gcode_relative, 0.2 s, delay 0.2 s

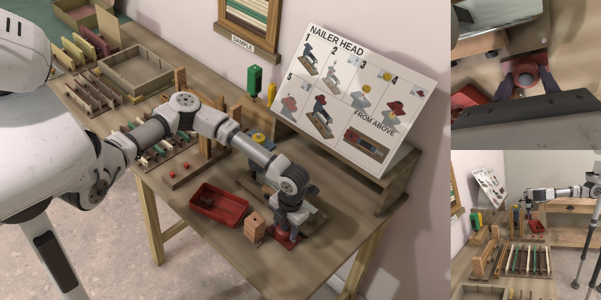R 700 -242 33, -1 0 -100, 8 -100 0, 53. Base. Camera 92 -714 1110, 44 55 -70, 78 -62 0

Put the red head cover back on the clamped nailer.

G91 G1 X-0.1 Y-0.1 Z45.2 A0.0 B0.0 C0.0 S43.3
